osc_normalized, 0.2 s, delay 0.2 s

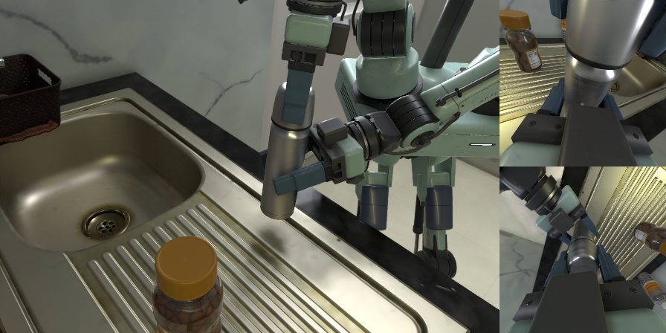R 282 -420 1001, 1 -2 -100, 96 -28 2, 53. L 285 -437 889, 18 -93 -31, -98 -19 0, 59. Camera 740 -529 1235, -80 9 -59, 7 100 7

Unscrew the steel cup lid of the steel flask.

[0.004, 0.003, 0.004, -0.022, 0.011, 0.635, 0.08, 0.000, 0.000, 0.000, 0.000, 0.000, 0.000, -0.06]
